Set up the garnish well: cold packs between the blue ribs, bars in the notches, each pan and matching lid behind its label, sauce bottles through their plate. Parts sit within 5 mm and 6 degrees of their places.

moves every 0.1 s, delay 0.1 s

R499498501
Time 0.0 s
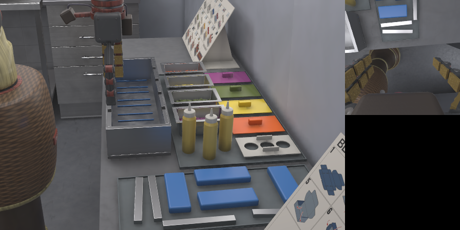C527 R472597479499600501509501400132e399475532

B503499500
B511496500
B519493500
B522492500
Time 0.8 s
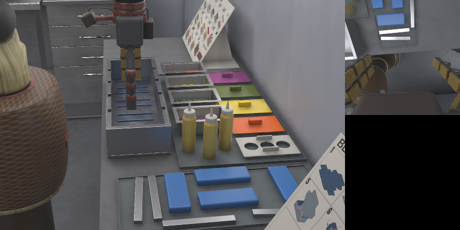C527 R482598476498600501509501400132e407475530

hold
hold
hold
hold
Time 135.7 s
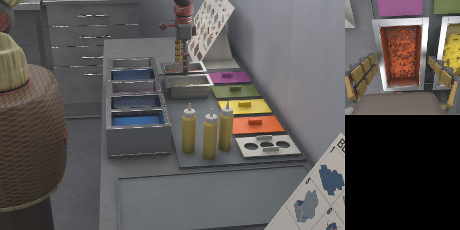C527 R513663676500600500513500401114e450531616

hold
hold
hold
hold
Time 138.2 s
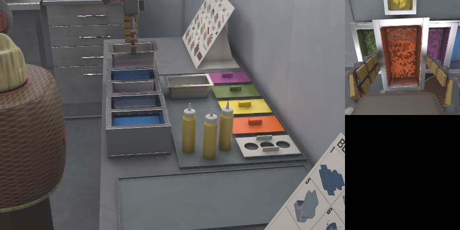C527 R467628635501600501515500401108e413485582

R499506499
R498503498
hold
hold
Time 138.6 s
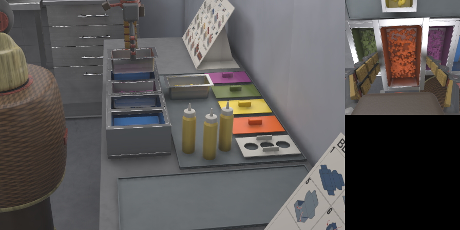C527 R467633635500600500515500401108e414487584

hold
hold
hold
hold
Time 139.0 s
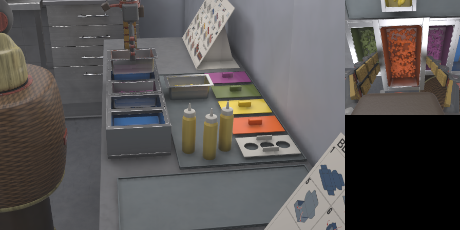C527 R467633635500600500515500401107e414487584

R499507499500501500500
R498517499500502500500
R498526499500502500500
R499527499
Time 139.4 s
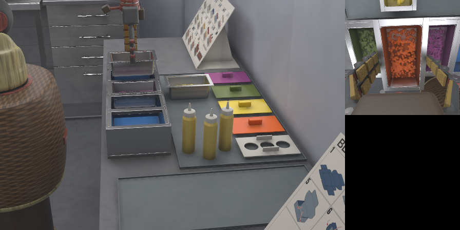C527 R467637635500600500514500401107e416489586

R499526499
R499523499
R499516499
R499510498
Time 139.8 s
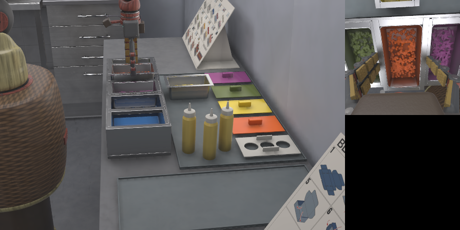C527 R467648635500600500513500401108e421494591

hold
R498499498
hold
hold
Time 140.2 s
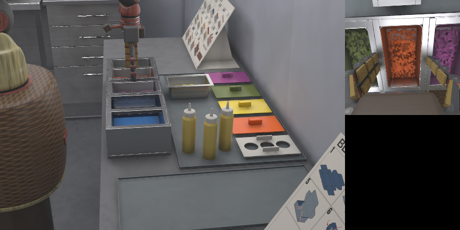C527 R467651635501600500513500401107e422496592

hold
hold
R499499499500500500510
hold
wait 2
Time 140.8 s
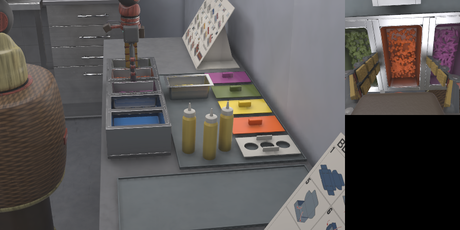C527 R467651635500600500513500401108e423496592

hold
hold
R499496499
R500487499
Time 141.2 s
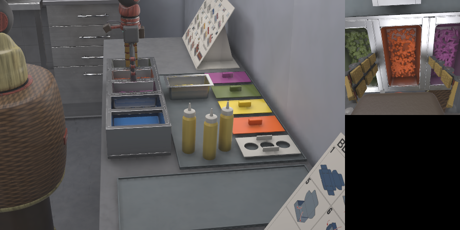C527 R467652635500600500513500401118e423496592

R502478499
R514474501
R527476503
R542483505
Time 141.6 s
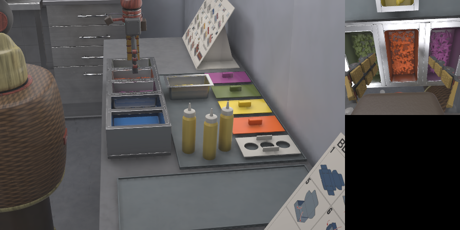C527 R470644635501600500513500401118e421493589

R550490507
R553497507
R552500508
R551504507
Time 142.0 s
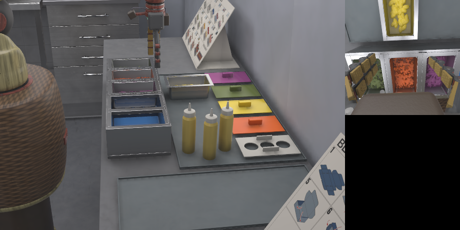C527 R490641639499600500513500401118e430497591

R550507507
R546511506
R539515505
R526517503
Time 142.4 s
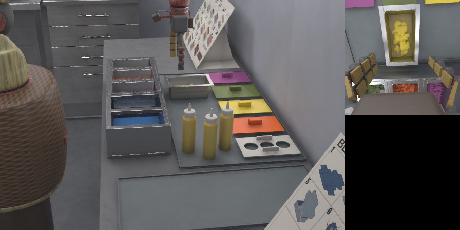C527 R510645642499600500513500401118e442506595

R514515501
R504508500
hold
hold
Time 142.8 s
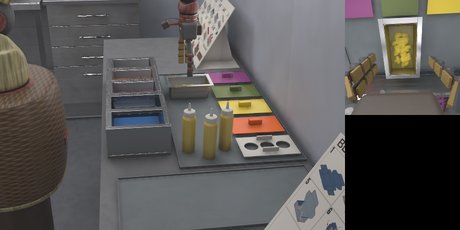C527 R516651643500600500513500401118e449513597

hold
R499499499
hold
R499499499
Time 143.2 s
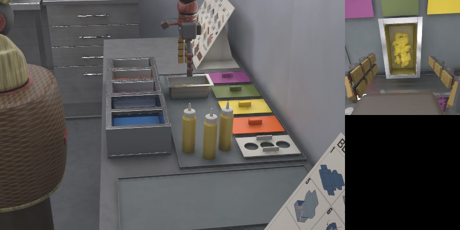C527 R516651643500600500513500401118e448513597

R499499499
hold
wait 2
R502506500
R504514501
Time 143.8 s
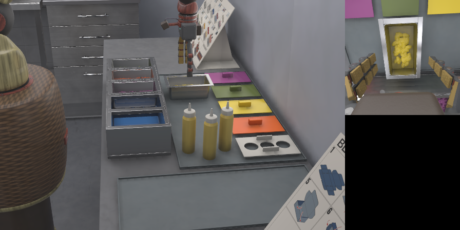C527 R516651643500600500513500401118e448513597

R503522500
R501522500
R499518499
R499510499
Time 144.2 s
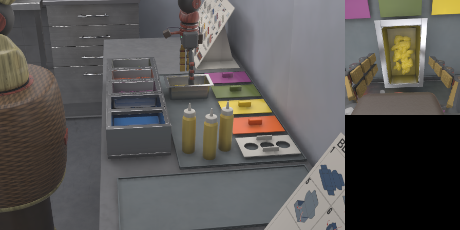C527 R517661644500600500513500401118e452519599

R498504498
hold
hold
hold
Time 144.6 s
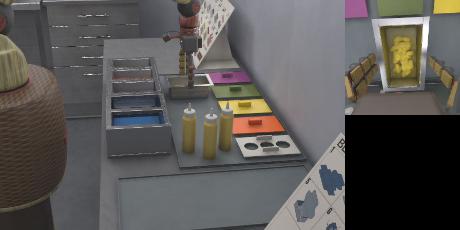C527 R517663643500600500513500401118e453521600

hold
hold
R500497499
hold
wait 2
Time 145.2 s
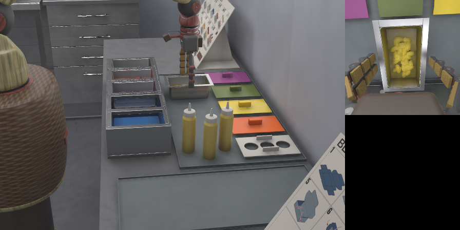C527 R517663644500600500513500401118e453521600

R499498499500500500478
hold
hold
R498498499
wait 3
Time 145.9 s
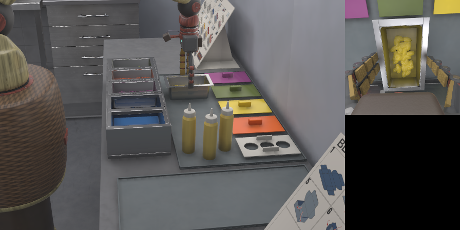C527 R517663644500600500513500401108e453521600

hold
hold
hold
hold
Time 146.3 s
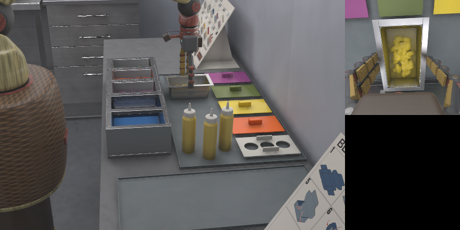C527 R517663644500600500513500401107e453521600

hold
R499486499
R498471498
R497453495
R493442490
R489440484
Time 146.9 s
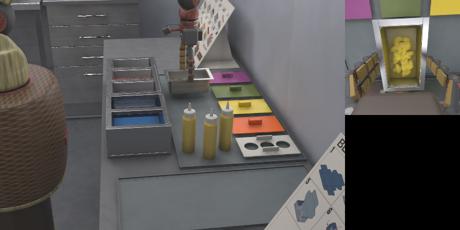C527 R517654643500600500513500401107e449515598

R485443479
R479452471
R476458465
R471467459
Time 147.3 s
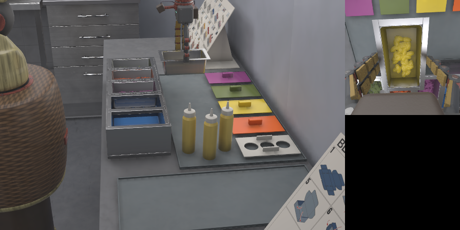C527 R511633636501600500513500401107e439500589

R469474456
R466483453499499501500
R466488451
R466494451
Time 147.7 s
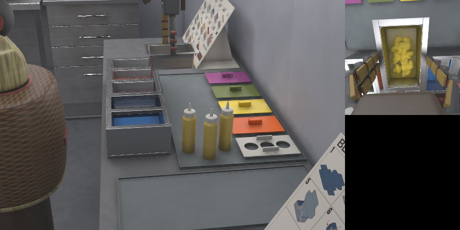C527 R500623619501600501513500401107e426488577

R466497450
R466499450
R465502451
R467506453499499500500
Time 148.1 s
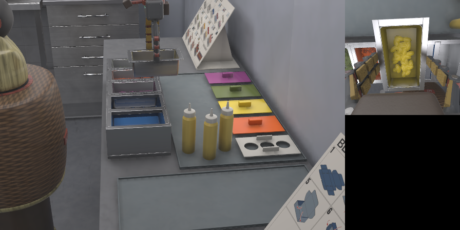C527 R487622599501600500514500401107e415482566

R470510457
R477515467
R486517480
R493516491
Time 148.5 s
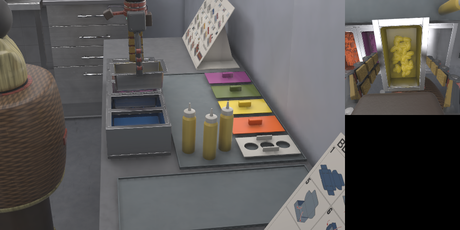C527 R475626583501600500515500401107e407479559

R498511497
R498506498
R498503498
R498500498
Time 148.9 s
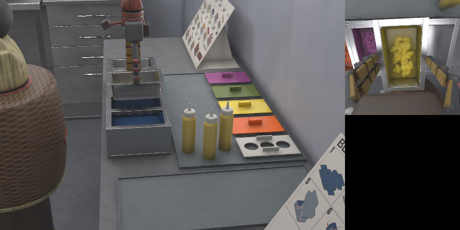C527 R474632581500600499515499401107e410481560

hold
hold
R500507499501501500500
R499517499501502500500
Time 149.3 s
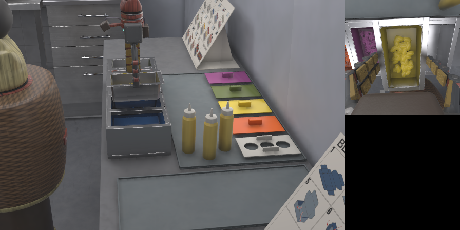C527 R474633580500600500515500401107e411482560

R499526498500502500500
R499527499
R499527499
R498523499
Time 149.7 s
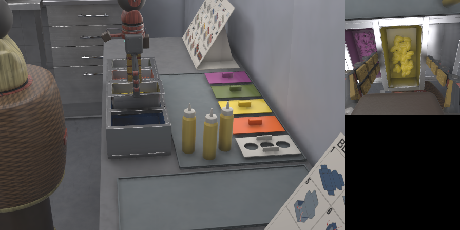C527 R474643580500600500513500401107e418486563

R498516498
R499509499
R499503499
hold
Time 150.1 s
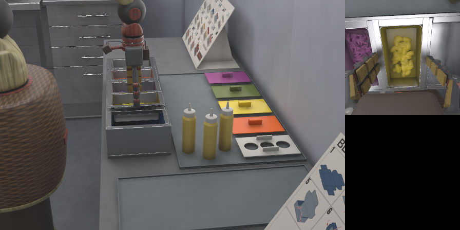C527 R474651580500600500513500401107e424490564

hold
hold
R499499499500500500510
hold
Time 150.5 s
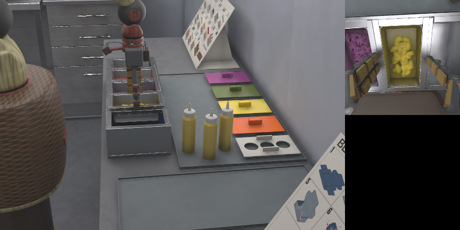C527 R474651580500600500513500401107e424490564

hold
hold
hold
hold
